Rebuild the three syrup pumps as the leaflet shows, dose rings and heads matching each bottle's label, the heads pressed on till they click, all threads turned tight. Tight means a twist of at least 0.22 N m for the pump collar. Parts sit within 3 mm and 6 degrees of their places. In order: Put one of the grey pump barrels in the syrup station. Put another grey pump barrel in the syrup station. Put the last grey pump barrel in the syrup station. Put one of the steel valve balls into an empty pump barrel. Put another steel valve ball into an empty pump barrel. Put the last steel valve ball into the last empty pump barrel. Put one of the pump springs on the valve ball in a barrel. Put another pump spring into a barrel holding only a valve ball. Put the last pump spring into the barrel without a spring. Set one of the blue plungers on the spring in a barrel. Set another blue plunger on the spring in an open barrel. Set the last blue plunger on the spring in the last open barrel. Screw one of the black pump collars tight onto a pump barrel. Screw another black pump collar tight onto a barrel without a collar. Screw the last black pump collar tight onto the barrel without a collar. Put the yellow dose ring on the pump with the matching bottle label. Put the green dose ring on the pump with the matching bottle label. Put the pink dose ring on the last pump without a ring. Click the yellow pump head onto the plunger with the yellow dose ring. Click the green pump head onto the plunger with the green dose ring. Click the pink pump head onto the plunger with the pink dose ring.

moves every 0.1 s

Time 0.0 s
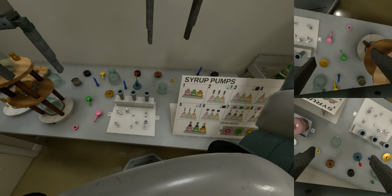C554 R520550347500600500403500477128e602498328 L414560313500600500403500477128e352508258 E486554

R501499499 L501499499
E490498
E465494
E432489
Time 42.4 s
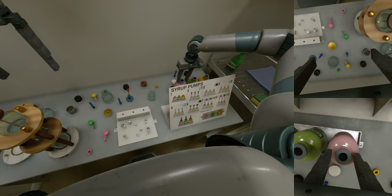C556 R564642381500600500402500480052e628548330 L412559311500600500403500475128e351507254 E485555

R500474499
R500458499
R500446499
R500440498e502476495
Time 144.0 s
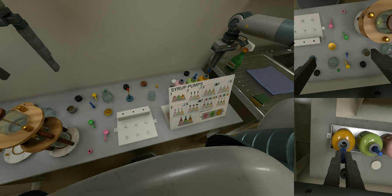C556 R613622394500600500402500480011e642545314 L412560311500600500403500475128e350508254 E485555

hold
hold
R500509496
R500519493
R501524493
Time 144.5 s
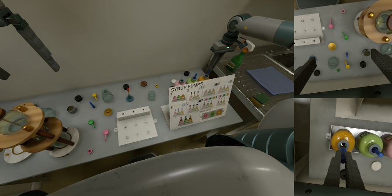C556 R613625394500600500402500480011e642546314 L412560311500600500403500475128e350508254 E485555

R500522495
R500517498
R499512498
R499507499
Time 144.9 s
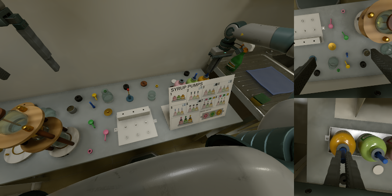C555 R613631393500600500402500480011e642548314 L412560311500600500403500475128e350508255 E485555

hold
hold
hold
hold
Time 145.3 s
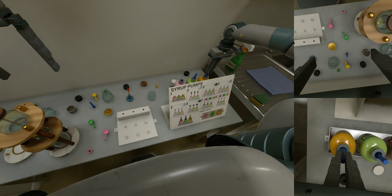C555 R613632393501600500402501480011e642549315 L412560311500600500403500475128e351508255 E485555

hold
R500506499
R500510499
R500514499
R500515499
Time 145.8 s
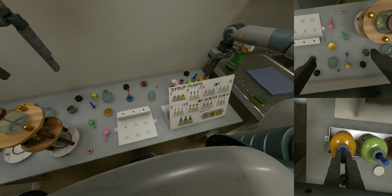C555 R613633393501600500402501480011e642549315 L412560311500600500403500475128e351508255 E485555

R501515499
R501514499
hold
hold
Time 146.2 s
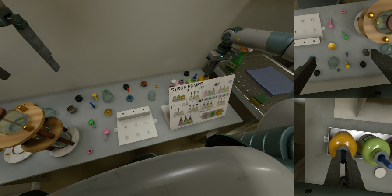C555 R613637393500600500402500480011e642550315 L412560311500600500403500475128e351508255 E485555

hold
R500502499
R500500499500500500516
hold
R500499499
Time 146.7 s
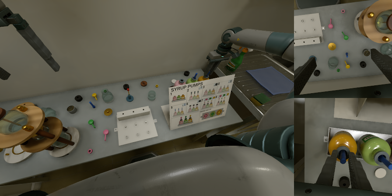C556 R613637393500600500402500480027e642550315 L412560311500600500403500475128e350508254 E485555

hold
R500494498
R500479498
R496464498500499500503e500486498
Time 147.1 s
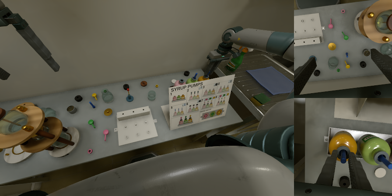C556 R613636393500600500402500480027e642550314 L412559311500600500403500475128e350508254 E485555

R480459495501497501500
R461465491502494501500
R445477487502492501500
R436487485503491500500
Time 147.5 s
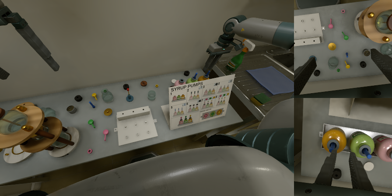C556 R603623391499600502403500475030e642545314 L412559311500600500403500475128e350507254 E485555

R433494485503491501500
R432498484503490501500e483495520
R432499484502490502500e480493522
R432499484502491502500e477491524
